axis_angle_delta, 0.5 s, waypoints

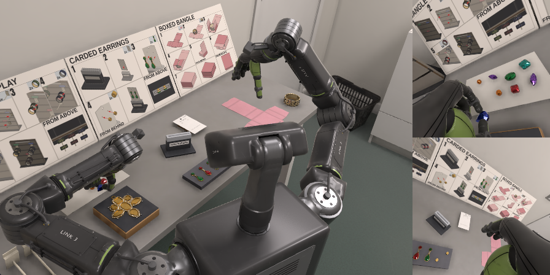R 439 -286 1173, 0 0 -100, 100 0 0, 96, tips 15 -12 123, 21 106 124, 4 106 125, -13 107 122, -28 104 102. L 494 161 907, 1 -2 -100, -79 -61 0, 5, tips 18 -32 107, 18 -59 109, 6 -45 63, -10 -43 56, -22 -42 51. Base. Camera -416 447 1790, 66 -47 -59, -53 -85 8

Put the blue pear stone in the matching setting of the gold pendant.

right position: 0.0 -0.1 -0.1
left position: -6.1 -3.8 -0.1; rotation: 0.01 0.02 1.00 40.7; gripper: 0.0; thumb: 0.0 -0.8 -0.4; index: 0.2 0.8 -0.4; middle: 0.0 0.0 0.0; ring: 0.0 0.0 0.0; little: 0.0 0.0 0.0
base: 0.0 0.0 0.0
